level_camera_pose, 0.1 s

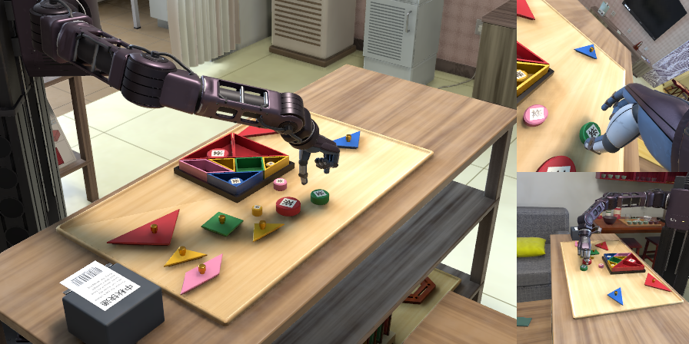R 111 772 1309, -1 100 0, 76 0 65, 34, tips 12 7 104, 13 71 105, 5 36 63, -8 34 56, -18 33 50. Base. Camera 838, -1 51 86, 100 1 0
R528693577499600500576500565034t500500500i500500500m500500500r500500500l500500500 B500500500

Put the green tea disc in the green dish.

R530697575500600500577500564034r500500499l500500499
